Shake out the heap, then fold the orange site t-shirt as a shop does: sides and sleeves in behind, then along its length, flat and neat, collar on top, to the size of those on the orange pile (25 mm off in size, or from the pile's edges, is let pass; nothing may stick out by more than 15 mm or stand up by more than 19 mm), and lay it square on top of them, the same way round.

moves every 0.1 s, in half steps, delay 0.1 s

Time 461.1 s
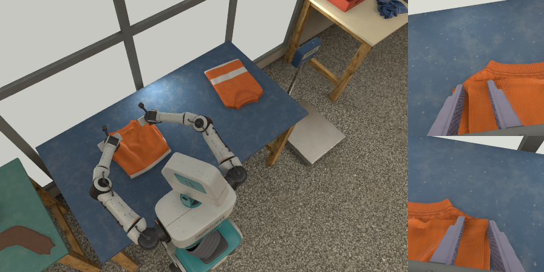C561 R419919517464582545579500562041e510840461 L370919476465582545579499562040e397838375

R500508500 L500508500
R500508500 L500508500
R500510500 L500510500
R500500500 L500500500
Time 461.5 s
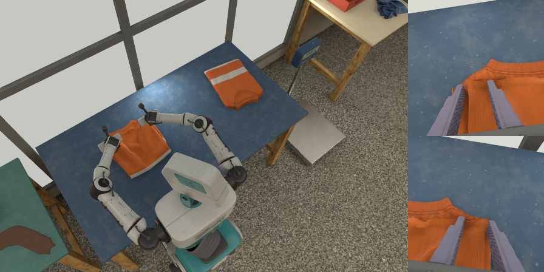C561 R419920517464582545578500562041e510841461 L370920476465582546579499562040e397839375

R500500500
hold
hold
hold
hold
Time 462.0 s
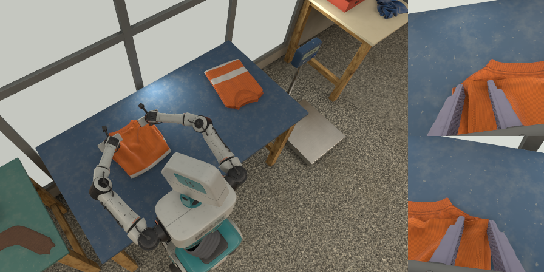C561 R419919517464582545579500562041e510840461 L370919476465582546579499562040e397839375

hold
L500504500
R500504500
hold
R500506500500500500496 L498504499497500501496
hold
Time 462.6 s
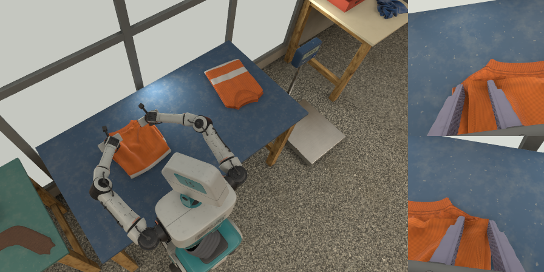C561 R419920517464582545579500562041e510840461 L370919476465582545579500562040e397839375

L500506500500500500500
hold
hold
R499506502
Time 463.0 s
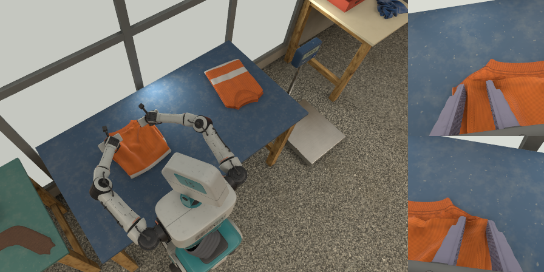C561 R419920517464581545578500562037e510841461 L370920476465582546579499561036e397839375

R500508500499500497494 L498506499498500499495
R502506501
R504506505501500498495 L497506498499500502494
R504508505 L495506497
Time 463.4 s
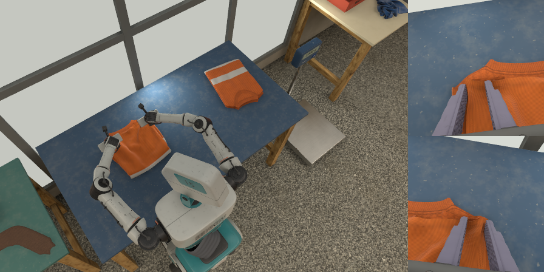C561 R419920517464582545578500562026e510841461 L370920476465582546579499561026e397839375

R504508505498502499494 L493506496497500501494
R506508506
R506508506501500498495 L495508497498498499494
R506506506
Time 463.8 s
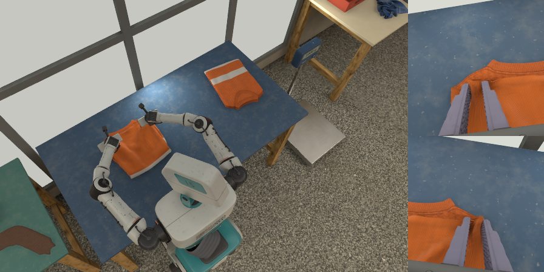C561 R419920517464582545578501562016e510841461 L370920476465582546579499561016e397839375

R506508506499500497494 L495506497500500500494
R506508506 L493506496
R507508504501502498496 L494506494497500501497
R506508506501502498500 L496506495
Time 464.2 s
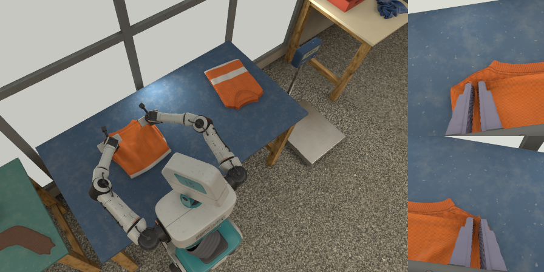C561 R419920517464582545578500562006e510841462 L369920476465582546579499561006e396839374

R506508506 L495506497
hold
R506508506 L495506497
R508508507 L496506495
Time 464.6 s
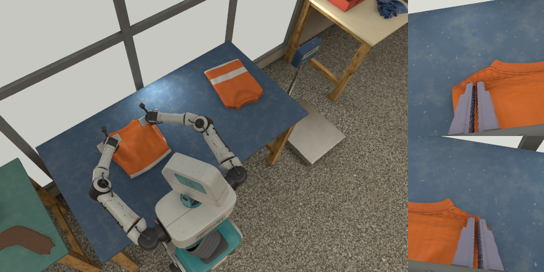C561 R420920518464582545578500562006e510841462 L369920475465582546579499561006e396839374

L494506494
R506510506
hold
L497508498
hold
L497506498
hold
